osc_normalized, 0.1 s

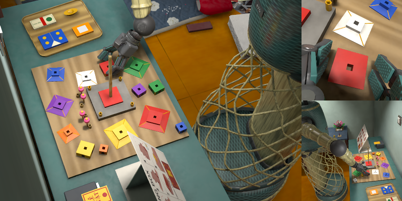R 652 -221 46, 66 16 -73, 24 -97 0, 76. Camera 821 884 1478, -18 -52 -83, -97 22 7

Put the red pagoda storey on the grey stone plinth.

[0.000, 0.000, 0.000, 0.000, 0.000, 0.000, 0.04]
